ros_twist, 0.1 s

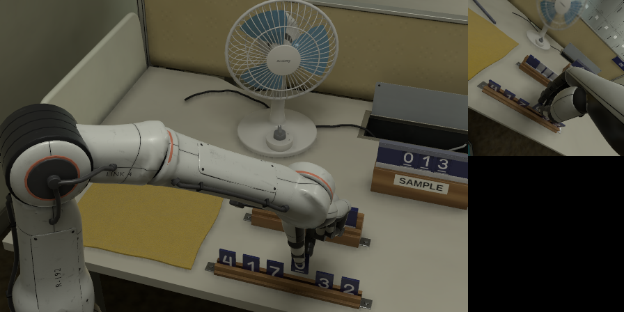R 513 -141 103, 0 0 -100, 96 30 0, 0, tips 22 56 176, 34 77 178, 10 77 177, -14 59 80, -31 59 73. Base. Camera -326 -580 1046, 65 46 -60, 57 -82 -1

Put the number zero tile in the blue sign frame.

twist: {linear: {x: 0.074, y: 0.062, z: 0.160}, angular: {x: -0.14, y: -0.07, z: 0.00}}
gripper: {position: 0.000}
thumb: {thumb_x: 0.000, thumb_y: 0.000, thumb_z: 0.000}
index: {index_x: 0.000, index_y: 0.000, index_z: 0.000}
middle: {middle_x: 0.000, middle_y: 0.000, middle_z: 0.000}
ring: {ring_x: 0.000, ring_y: 0.000, ring_z: 0.000}
little: {little_x: 0.000, little_y: 0.000, little_z: 0.000}
cmd_vel: {linear: {x: 0.000, y: 0.000}, angular: {z: 0.00}}
